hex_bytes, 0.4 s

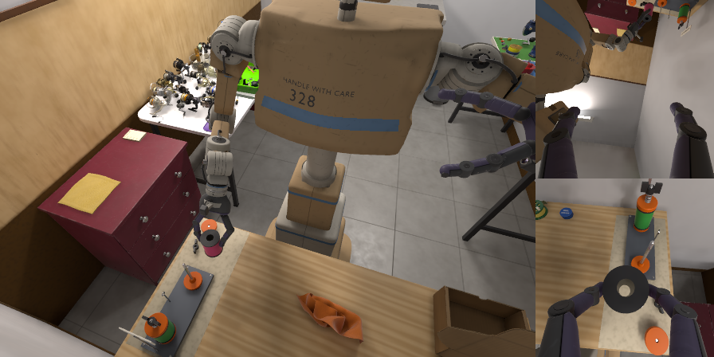R -180 730 402, -16 83 -53, -96 0 29, 51, tips 0 -33 146, 0 34 147. L 268 263 326, -93 21 32, -27 21 -94, 126, tips 0 75 146, 0 -74 147. Base. Camera 886, -1 75 66, 100 2 0

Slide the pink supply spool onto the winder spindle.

BB795B77F6EF7FD99FB638008008008008008008028067FB800800800000800800800800800800800800800
